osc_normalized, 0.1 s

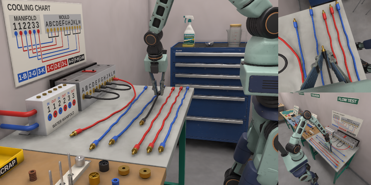R 454 -131 49, 0 -35 -94, -100 -3 1, 16. Base. Camera 185 1081 398, 28 -92 -28, -96 -28 -3

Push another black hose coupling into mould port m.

[0.058, -0.048, 0.098, -0.007, 0.008, 0.127, 1.00, 0.000, 0.000, 0.000]
